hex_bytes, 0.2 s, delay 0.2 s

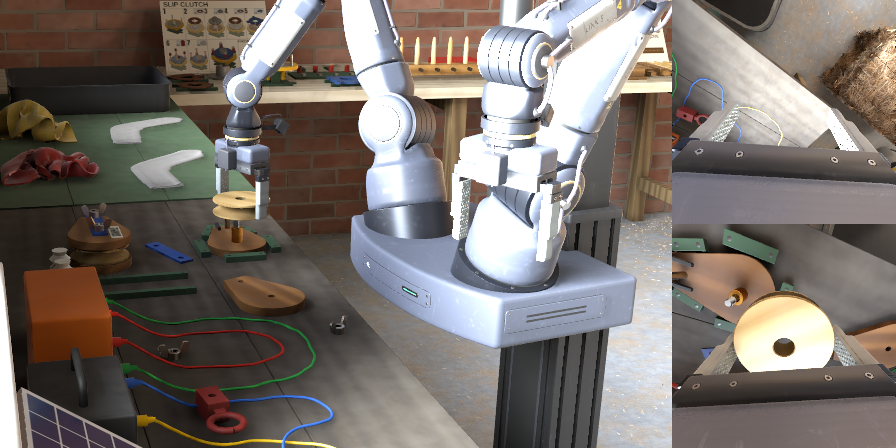R -159 583 2029, 0 100 0, 67 0 -75, 108. L 216 408 1308, 0 100 0, 76 0 -65, 110. Base. Camera 695, 1 29 96, 100 -3 0

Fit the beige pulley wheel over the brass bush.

8008008008008008001D0800800800800800800000800800800
